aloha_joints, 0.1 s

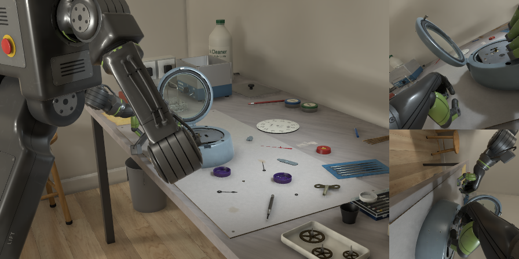R joints -7 41 -42 129 -14 -44 -18, 372 -138 64, 71 -27 -64, 36 93 0, 4, tips 16 32 107, 18 58 108, 6 44 71, -9 41 64, -21 39 58. L joints 46 40 -94 109 -13 -45 95, 433 43 26, 22 -29 -93, -91 29 -31, 3, tips 17 -34 107, 18 -60 107, 6 -43 74, -10 -40 66, -21 -39 59. Torso joints 446. Base. Camera -620 -997 554, 73 60 -33, 62 -78 -4
[0.810, 0.700, -1.648, 1.897, -0.233, -0.793, 1.666, 0.03, 0.017, -0.034, 0.107, 0.018, -0.060, 0.107, 0.006, -0.043, 0.074, -0.010, -0.040, 0.066, -0.021, -0.039, 0.059, -0.130, 0.711, -0.728, 2.245, -0.247, -0.776, -0.313, 0.04, 0.016, 0.032, 0.107, 0.018, 0.058, 0.108, 0.006, 0.044, 0.071, -0.009, 0.041, 0.064, -0.021, 0.039, 0.058, 0.446, 0.000, 0.000, 0.000]

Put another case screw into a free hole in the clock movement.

[0.810, 0.701, -1.648, 1.897, -0.233, -0.793, 1.666, 0.03, 0.017, -0.034, 0.107, 0.018, -0.060, 0.107, 0.006, -0.043, 0.073, -0.010, -0.040, 0.066, -0.021, -0.039, 0.059, -0.129, 0.716, -0.726, 2.262, -0.240, -0.790, -0.316, 0.05, 0.017, 0.031, 0.107, 0.018, 0.057, 0.109, 0.006, 0.044, 0.072, -0.010, 0.041, 0.064, -0.021, 0.039, 0.057, 0.446, 0.000, 0.000, 0.000]
